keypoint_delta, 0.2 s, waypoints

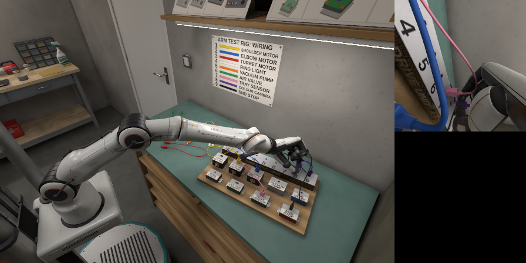R 398 658 572, 63 66 -41, 59 -5 81, 0, tips 22 53 155, 26 80 158, 9 64 88, -14 62 79, -32 60 72. Base. Camera 731, -4 60 80, 100 7 0

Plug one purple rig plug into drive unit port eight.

R503498496t504511495i502488494m500500500r500500500l501500500 B500500500
